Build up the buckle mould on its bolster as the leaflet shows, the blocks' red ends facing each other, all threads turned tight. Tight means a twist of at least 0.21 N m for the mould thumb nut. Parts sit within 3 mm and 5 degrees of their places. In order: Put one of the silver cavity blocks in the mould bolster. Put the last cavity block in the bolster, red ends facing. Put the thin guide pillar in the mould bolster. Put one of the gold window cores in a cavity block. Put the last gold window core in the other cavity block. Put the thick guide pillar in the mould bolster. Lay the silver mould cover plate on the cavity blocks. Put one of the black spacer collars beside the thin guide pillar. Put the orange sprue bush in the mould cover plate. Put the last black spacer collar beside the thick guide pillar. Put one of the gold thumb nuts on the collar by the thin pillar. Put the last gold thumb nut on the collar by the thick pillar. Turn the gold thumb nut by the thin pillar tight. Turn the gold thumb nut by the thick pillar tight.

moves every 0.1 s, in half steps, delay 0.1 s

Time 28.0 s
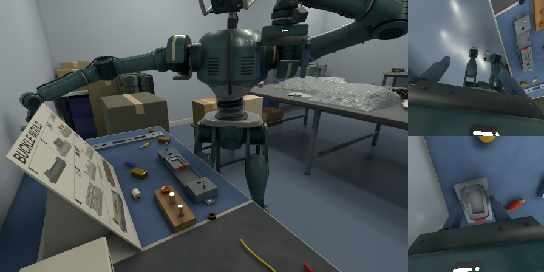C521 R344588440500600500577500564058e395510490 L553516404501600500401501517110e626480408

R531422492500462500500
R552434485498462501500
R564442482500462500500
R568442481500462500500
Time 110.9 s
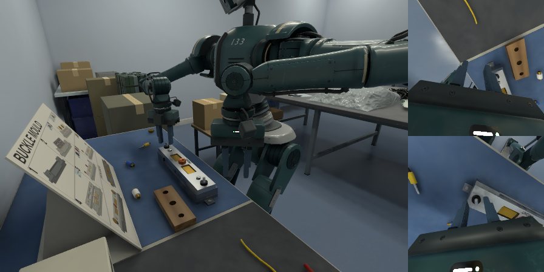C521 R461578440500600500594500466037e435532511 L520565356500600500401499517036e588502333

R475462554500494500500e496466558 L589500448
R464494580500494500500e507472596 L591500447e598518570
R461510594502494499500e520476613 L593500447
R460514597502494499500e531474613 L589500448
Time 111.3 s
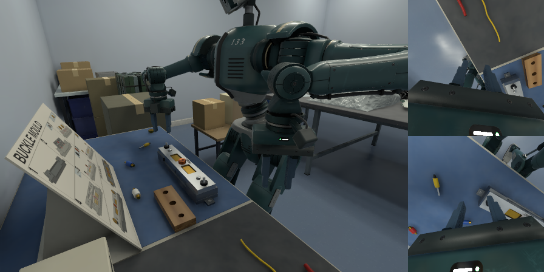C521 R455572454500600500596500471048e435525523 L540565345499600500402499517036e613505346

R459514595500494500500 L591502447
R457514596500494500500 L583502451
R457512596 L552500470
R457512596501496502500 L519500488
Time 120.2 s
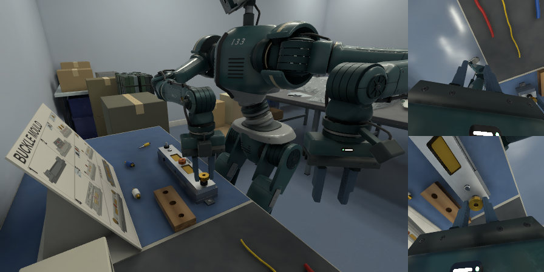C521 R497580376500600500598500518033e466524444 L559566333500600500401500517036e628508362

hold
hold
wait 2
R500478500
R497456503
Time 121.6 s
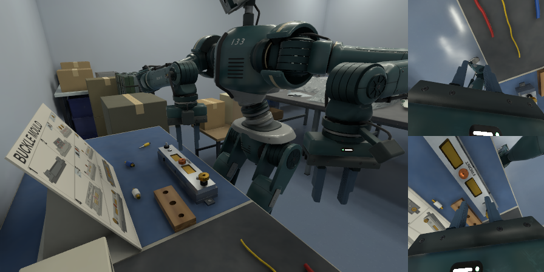C521 R485566398500600499598500518038e446521461 L558565333500600500401500517036e628507362

R448500599
R448502599
R448502599
R448502599
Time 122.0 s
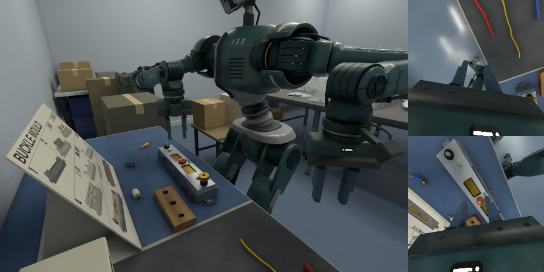C521 R474566419500600500598500518038e436523483 L559566333500600500401500517036e628507362

R448502599501500502500e483490615
R450502599e489482621
R449500597
R453500591
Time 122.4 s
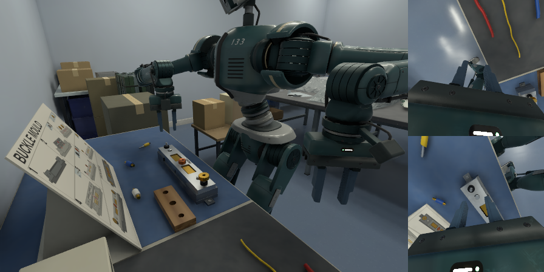C521 R463566441499600499598501518038e432521508 L559566333500600500401500517036e628508362

R472500557
R491500519
hold
hold
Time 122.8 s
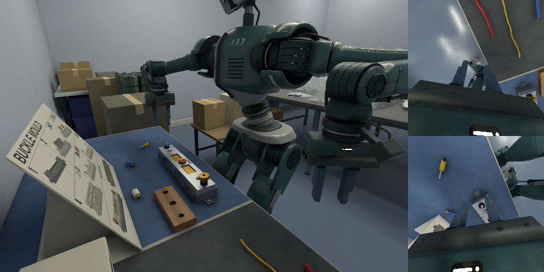C521 R457565453500600499598500518038e434518525 L559565333500600500401500517036e628508362

B500500501
B499497506
B497492517
B495486530
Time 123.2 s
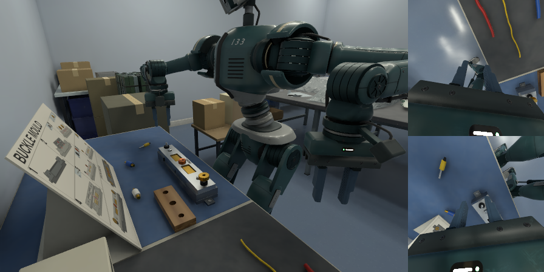C521 R457566453500600500598500519038e433519524 L559566334500600500401500517036e629508363

B493481542
B492476552
B491472561
B490469568
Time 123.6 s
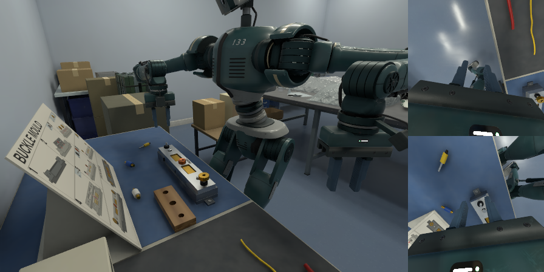C521 R457565450500600500595500530038e425519518 L573566344500600500400500505036e638508382

B489467572
B489465576
B489464576
B489465576
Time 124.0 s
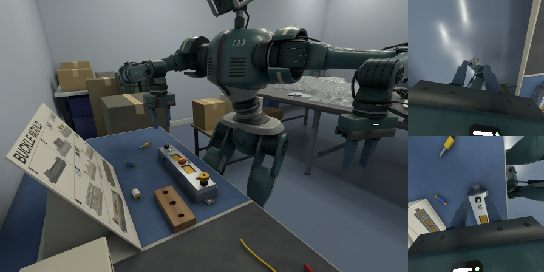C521 R458565446500600500587500550038e412519505 L594566367500600500401499483036e650508418

B490467573
B491469568
B491473559
B492477550
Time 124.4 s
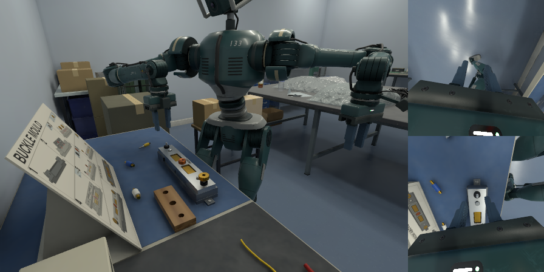C521 R459565441500600500574500568038e402519489 L609566394500600500408499462036e653508456

B494482540
B496487529
B497493517
hold
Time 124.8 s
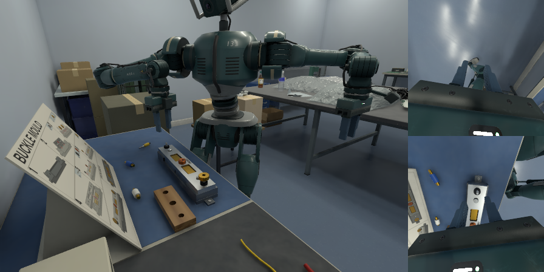C521 R461566439500600500565500576038e398519479 L615565411500600499413500451036e651508478

hold
hold
hold
hold
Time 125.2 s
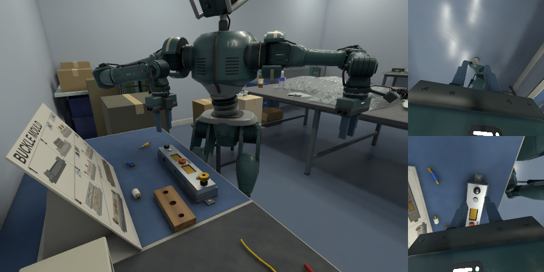C521 R461566439500600500564500577038e397519478 L616566413500600500414500450036e651508480

hold
R456504509500494500500
R413510519500490500510
R393512524500488500500
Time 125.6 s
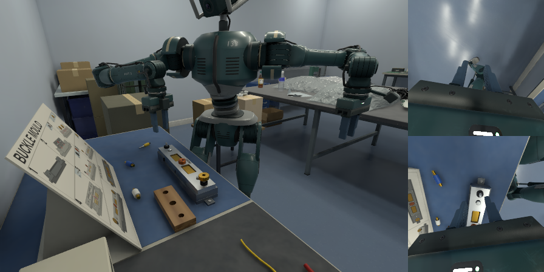C521 R455566440500600500562500579038e396518482 L616566413500600500414500450036e651508480

R395512524500488500500
R396512521500488500500
R394512522500486500500
R394510522500486500500
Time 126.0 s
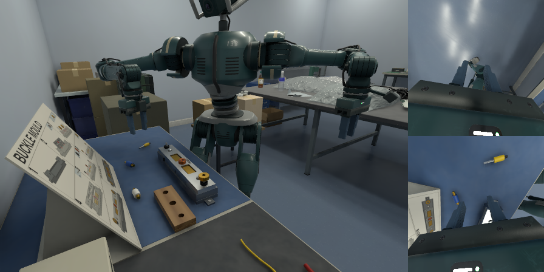C521 R432569445500600500554500584048e389513505 L616566413500600500414500450036e651508480

R394510522500488500500
R394512522501488502500
R396512521501488502500
R396510521500486500500
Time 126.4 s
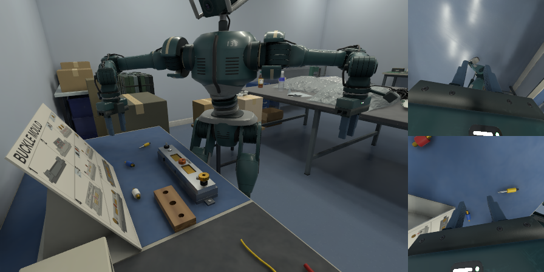C521 R409571450500600500546500589048e389508521 L616566413500600500414500450036e651508480

R394512522500486500500
R394512522498488501500
R394512522498488501500
R396512521500488500500
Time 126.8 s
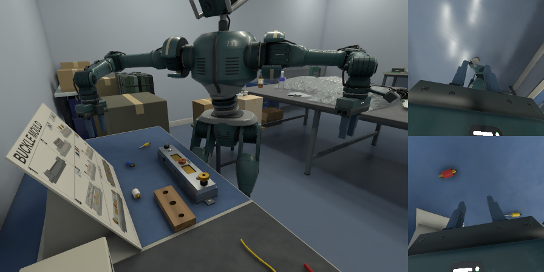C521 R385574455500600500537500593048e390505529 L616566413500600500414500450036e651508480

R396512521500488500500
R394510520499486503500
R394510522499486503500
R396512521500488500500
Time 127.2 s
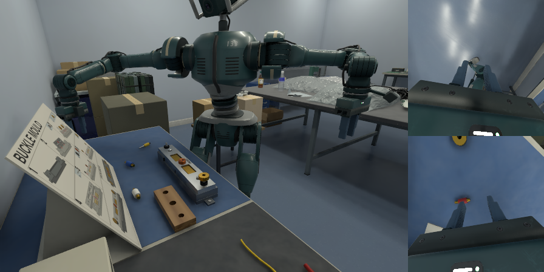C521 R362576460500600500528500596048e390505529 L616566413500600500414500450036e651508480

R395514519500488500500
R394514520499486503500e493514456
R402512519499488503500e493514447
R439506510
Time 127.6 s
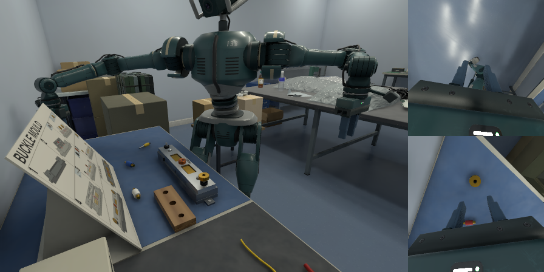C521 R340579466500600500519500598048e389509522 L616565413500600500414500450036e651508480

R481502501501496502500
R499500498501498502500
hold
hold
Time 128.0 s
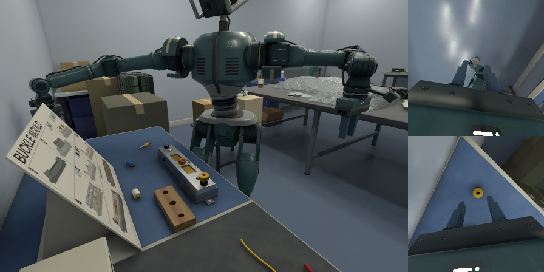C521 R335579467500600500517500599048e389510517 L616566413500600500414500450036e651508480

hold
hold
R502528504
R501556508
R501564508
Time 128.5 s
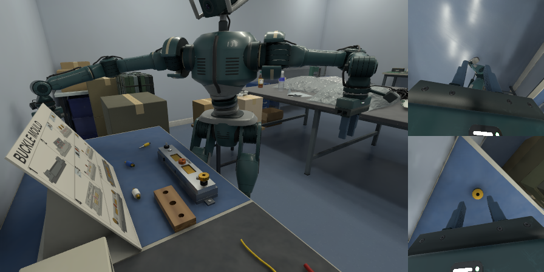C521 R335584467500600500517500599048e389511517 L616566413500600500414500450036e651508480

R500554504
R500538500
R500524500
R500512500
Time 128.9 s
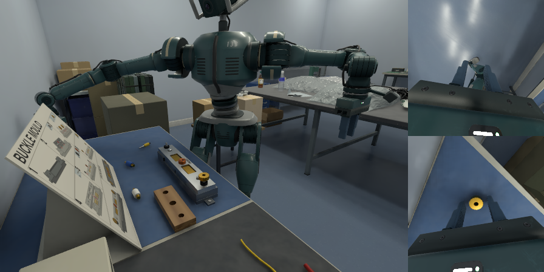C521 R335594468500600500517500599048e389515514 L616566413500600500414500450036e651508480

R500504500
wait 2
R500500500500500500460
R500500500500500500460
R500500500500500500460
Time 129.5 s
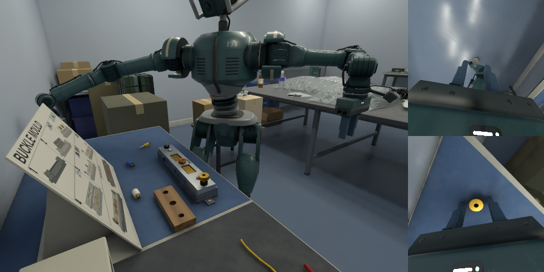C521 R335595468500600500517500599046e389515514 L616566413500600500414500450036e651508480

R500500500500500500463
hold
hold
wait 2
R500478500
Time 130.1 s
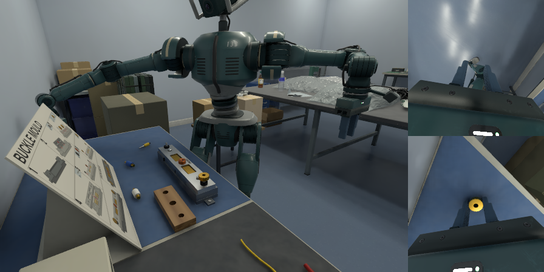C521 R335595468500600500517500599029e389515514 L616566413500600500414500450036e651508480

R502454499500498500500
R512432497500488500500
R530426494500476500500
R562446488500470500500
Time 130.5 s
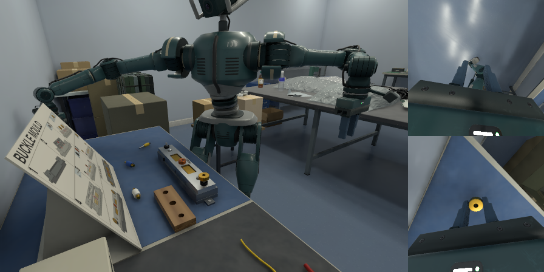C521 R336586467500600500513500599029e389512517 L616565413500600500414500450036e651508480

R592472482500468500500
R607486477499470498500
R610490478501470497500
R609490477501470497500
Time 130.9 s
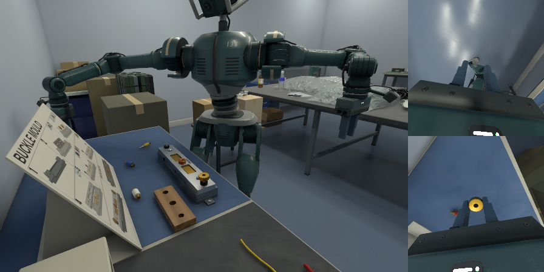C521 R353578463499600500490500600029e390506528 L616566413500600500414500450036e651508480

R609488477500468500500
R607488477500468500500
R609490477501470497500
R609490477501470497500
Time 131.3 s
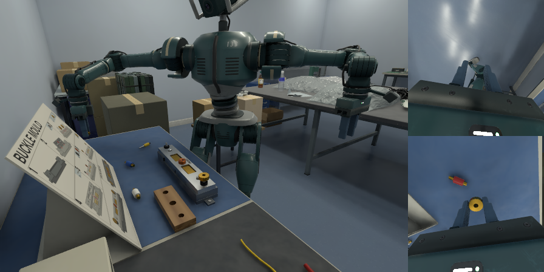C521 R377576458499600500467500594029e391505531 L616565413500600500414500450036e651508480

R609488477500470500500
R609488477500468500500
R607490477499468498500e492510460
R607488477499470498500
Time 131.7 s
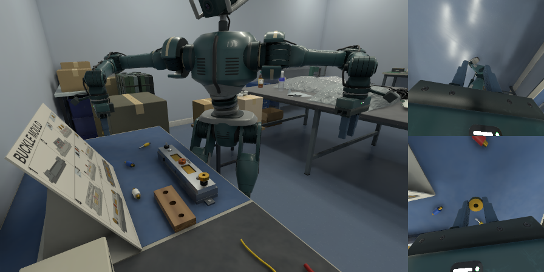C521 R401573453499600500446500584029e390507527 L616565413500600500414500450036e651508480

R607486476500470500500
R607488477502470499500
R607488476502470499500
R607488476499470498500
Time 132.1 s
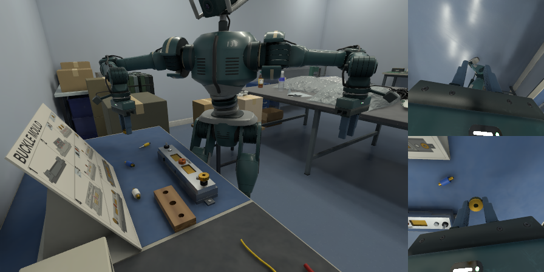C521 R424571448500600500428500570029e389511514 L616566413500600500414500450036e651508480

R607488477499470498500
R607488477500468500500
R603494477500468500500e532518394
R579520483499470498500
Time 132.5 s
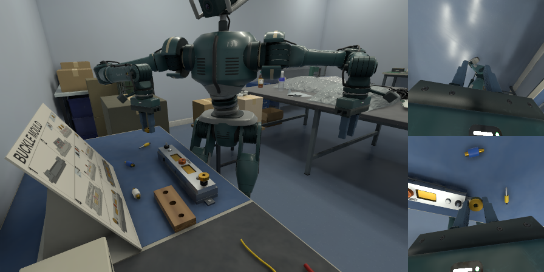C521 R448568442500600500414500551029e392517492 L616565413500600500414500450036e651508480

R552544489499472498500
R524536495499482498500
R507514497
R500502500500500500500
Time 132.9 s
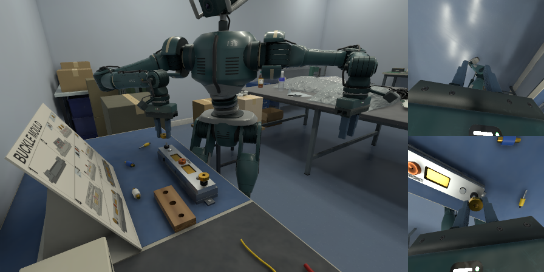C521 R460574440500600500406500534029e397521481 L616566413500600500414500450036e651508480

hold
hold
R502508499
R504516500
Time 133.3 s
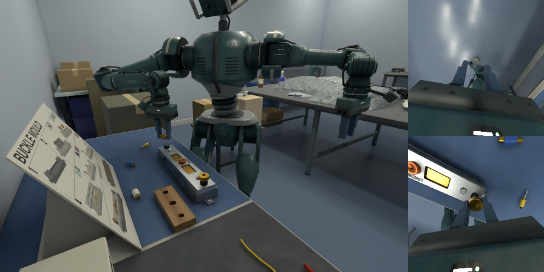C521 R460574440500600500406500534029e397522481 L616566413500600500414500450036e651507480

R504518500
R504514498
R502512499
R500512500
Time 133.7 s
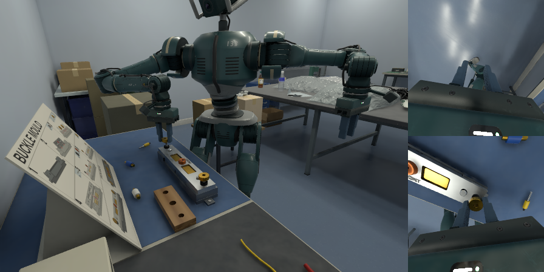C521 R461578439500600500406500534029e398523480 L616565413500600500414500450036e651508480

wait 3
R500504500
R498502501
R500502504
R500502506
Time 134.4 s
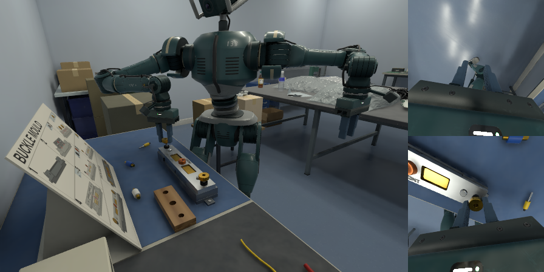C521 R461578439500600500406500534029e398524480 L616566413500600500414500450036e651508480

R500502504
R496502502
R495502498
R494502496
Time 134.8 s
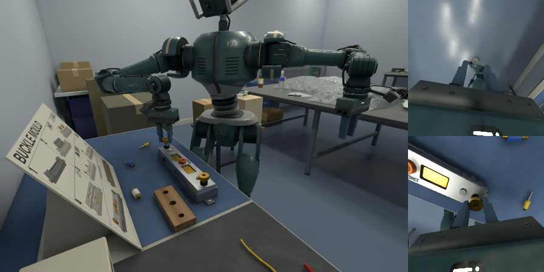C521 R461578440500600500406500534029e398524481 L616566413500600500414500450036e651508480

R496502495
R500502494
R502502495
R505502496
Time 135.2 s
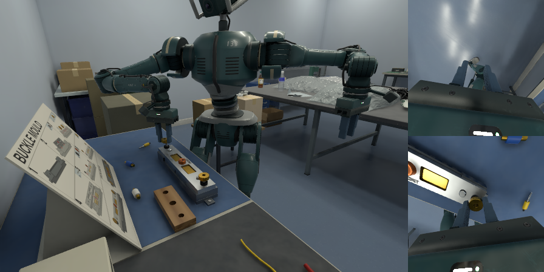C521 R460578439500600500406500534029e398523481 L616565413500600500414500450036e651507480

R506502498
R507502501
R504502505
R502502506
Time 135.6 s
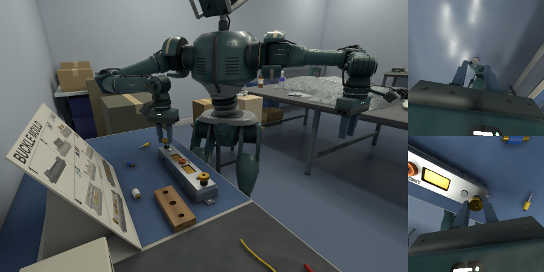C521 R461578439500600500406500534029e398524480 L616566413500600500414500450036e651508480

R500502504
R498502505
R496502502
R497502497
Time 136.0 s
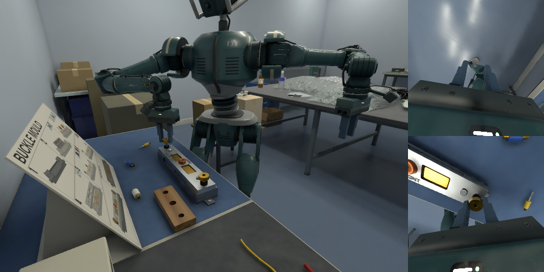C521 R461578440500600500406500534029e398524480 L616566413500600500414500450036e651508480

R497502497
R497504497
hold
hold
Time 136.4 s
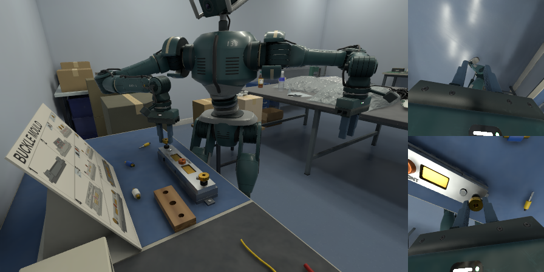C521 R461579440501600500406500533029e398524481 L616565413500600500414500450036e651508480

hold
R497506499
R498512501
hold
R497502499
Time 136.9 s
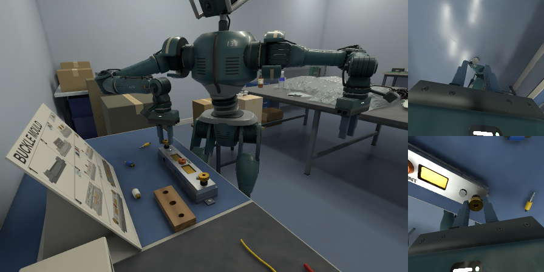C521 R461580440501600500406501533029e398525481 L616566413500600500414500450036e651508480

hold
hold
L458500487500486500509
L418502473500470500500
L400502468500464500500
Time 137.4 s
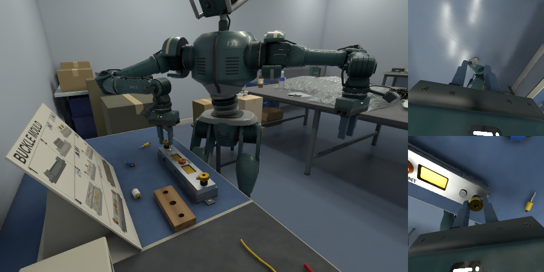C521 R461581440500600500406500534029e398525481 L613566412500600500416499446041e651507477

L401502469500464500500
L401502469500464500500
L401502469500464500500
L401500469500464500500
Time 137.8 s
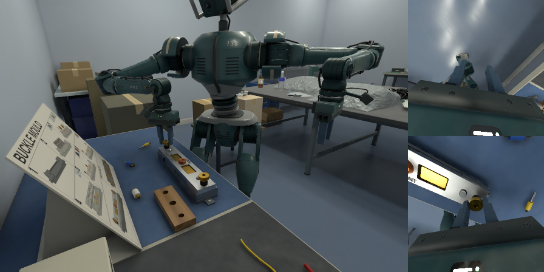C521 R461581440500600500406500534029e398525481 L591566405500600500433500426045e649504453

L401500469498464501500
L403502469498464501500
L403502469498464501500e433484404
L401502469501464502500e426484409
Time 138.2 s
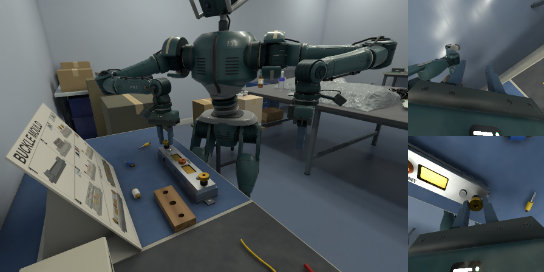C521 R461581440500600500406500534029e398525481 L570566399501600500455500411045e638502429

L403500469498464501500e419486419
L403502469498464501500
L403500469498466501500
L403500469499466503500
